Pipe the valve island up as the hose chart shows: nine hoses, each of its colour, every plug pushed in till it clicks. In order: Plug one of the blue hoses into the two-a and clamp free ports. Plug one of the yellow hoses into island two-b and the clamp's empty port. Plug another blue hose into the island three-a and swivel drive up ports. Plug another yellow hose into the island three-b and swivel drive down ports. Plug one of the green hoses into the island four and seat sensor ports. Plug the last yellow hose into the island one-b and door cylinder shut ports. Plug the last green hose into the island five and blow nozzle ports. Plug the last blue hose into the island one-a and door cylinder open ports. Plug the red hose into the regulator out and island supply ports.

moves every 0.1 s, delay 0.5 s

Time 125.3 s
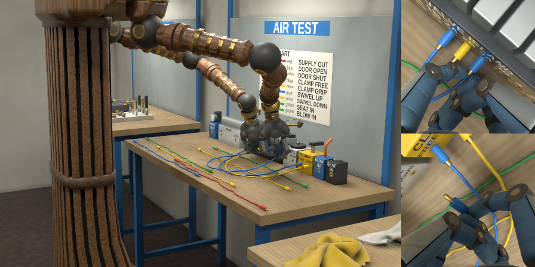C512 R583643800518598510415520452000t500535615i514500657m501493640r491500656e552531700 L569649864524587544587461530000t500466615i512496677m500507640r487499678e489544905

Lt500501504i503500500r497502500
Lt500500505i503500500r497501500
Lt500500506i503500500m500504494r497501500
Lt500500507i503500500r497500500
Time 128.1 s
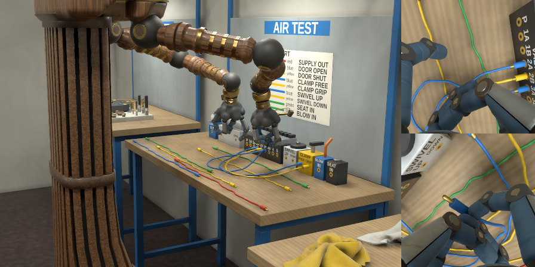C512 R575634813518598510415520452000t500535615i514500657m501494639r491500656e556528707 L535632874500593536547468582000t500465615i557500679m500507640r443500679e472545927

R501512505 L474503523496484498500t500501506
R502512504 L475504522497483497500t500500507
R501512504 L477506521497483497500
R501511503 L480508517498483498500
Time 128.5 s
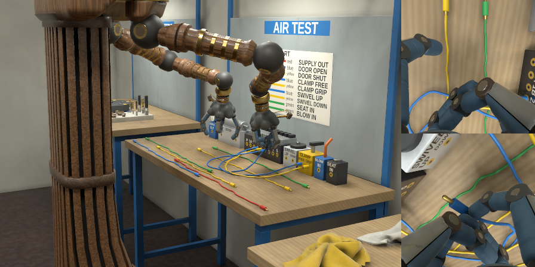C512 R575637819518598510415520452000t500536615i514500657m501493639r491500656e557531713 L523633885495595530522471593000t500465615i564500679m500507639r436500679e458549937

R501510503 L483510515498484498500t500501507
R501509502 L486513512498484497500
R500508502 L487514511499484496500
R500506501 L488513509500485496500
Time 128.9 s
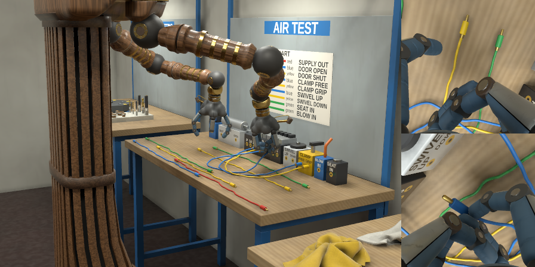C512 R576643821518598510415520452000t500535615i514500657m501494639r491500656e557535717 L512636894492597523497476597000t500465615i564500679m500507639r436500679e442554945

R500504501 L491511507500488497500e485509499
R500502500 L493508504499492498500e491505500
R500501500e501499504 L496504503500495499500e495504500
L498501502
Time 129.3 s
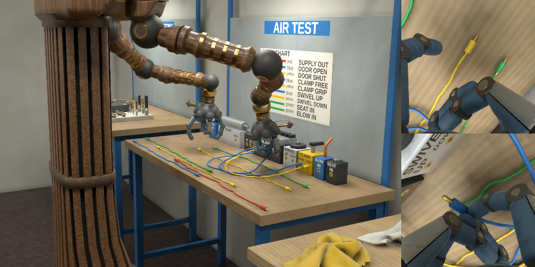C512 R577648822518598510415520452000t500536615i514500657m501494639r491500656e557538719 L506641901491598518471481594000t500465614i564500679m500507638r436500679e428560947

R499499499 L499500500500499500500
Lt500501506
Lt500501507
Lt500501507
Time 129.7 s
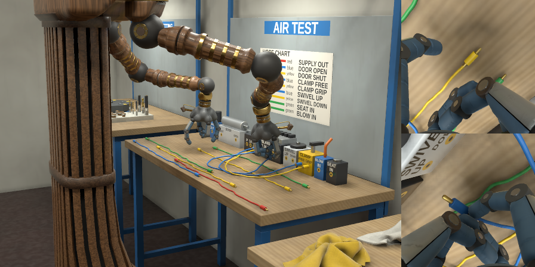C512 R577650823518598510415520452000t500535615i514500657m501494639r491500656e557540720 L502645904492599515456483588000t500465614i564500679m500507638r436500679e420565947

L499499500
R500500501
R502502502
R505504503500501501500
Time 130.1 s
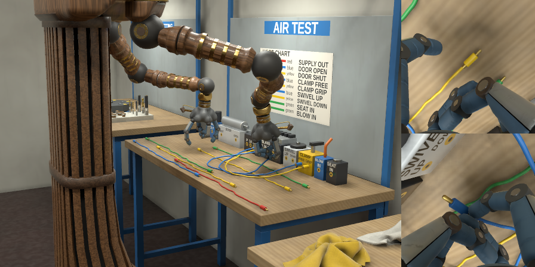C512 R577650823518598510415520452000t500536615i514500657m501494639r491500656e557539720 L502646904492599515454483587000t500465615i564500679m500507638r436500679e419565947

R508507505499502502500 Lt500501506
R510509506498502503500 Lt500501507
R511509507499501503500 Lt500501507
R510507505499501502500
R506504503
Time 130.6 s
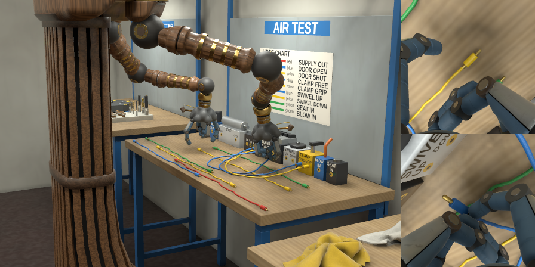C512 R578651823518598510415520452000t500535615i514500657m501494639r491500656e557540721 L502646904492599515454483587000t500464614i564500679m500507637r436500679e419565947

R502502502500501500500
hold
Lt500501506
R500499499 Lt500501507
